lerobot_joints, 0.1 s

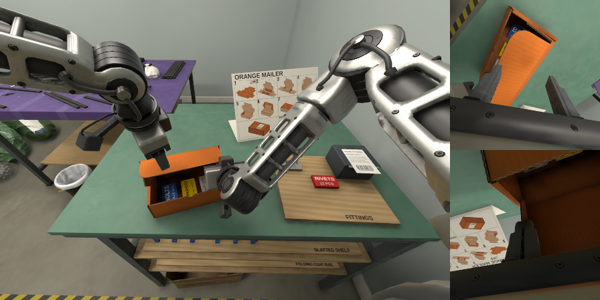R joints 101 18 -138 123 -164 80 138, 472 -100 134, 86 0 -51, 4 100 5, 2. L joints 126 18 -123 107 -79 61 10, 449 55 244, 29 1 -96, 90 32 28, 68. Torso joints 466. Base. Head -15 43. Camera 120 -22 525, 71 -19 -68, -26 -97 0
{"right_j1.pos": 101.2, "right_j2.pos": 18.5, "right_j3.pos": -137.9, "right_j4.pos": 122.9, "right_j5.pos": -163.6, "right_j6.pos": 80.5, "right_j7.pos": 138.0, "right_grip.pos": 2, "left_j1.pos": 126.1, "left_j2.pos": 17.8, "left_j3.pos": -123.0, "left_j4.pos": 107.0, "left_j5.pos": -78.8, "left_j6.pos": 60.5, "left_j7.pos": 9.7, "left_grip.pos": 62, "t1.pos": 465.9, "forward.pos": 0.0, "left.pos": 0.0, "turn_left.pos": 0.0, "pan.pos": -15.1, "tilt.pos": 42.6}

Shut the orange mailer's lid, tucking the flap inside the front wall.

{"right_j1.pos": 101.3, "right_j2.pos": 18.6, "right_j3.pos": -137.7, "right_j4.pos": 122.8, "right_j5.pos": -163.3, "right_j6.pos": 80.3, "right_j7.pos": 138.0, "right_grip.pos": 0, "left_j1.pos": 121.2, "left_j2.pos": 10.3, "left_j3.pos": -121.1, "left_j4.pos": 96.9, "left_j5.pos": -79.2, "left_j6.pos": 61.0, "left_j7.pos": -7.3, "left_grip.pos": 62, "t1.pos": 464.7, "forward.pos": 0.0, "left.pos": 0.0, "turn_left.pos": 0.0, "pan.pos": -15.0, "tilt.pos": 42.6}
